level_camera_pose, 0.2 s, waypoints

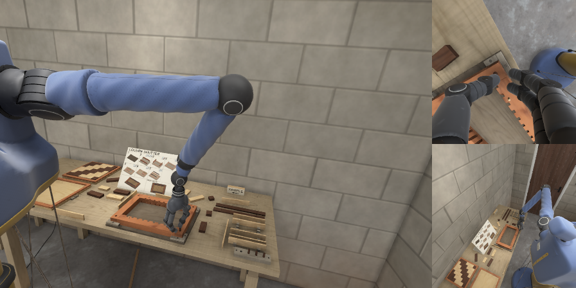R -133 701 831, 0 100 -1, -71 -1 -70, 14, tips 0 -19 177, 15 18 178, -15 17 178. Base. Camera 790, 3 29 96, 100 -9 0
R467675458500600499429499430014t500500500i500500500m500500500 B500500500

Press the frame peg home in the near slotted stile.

R467676458
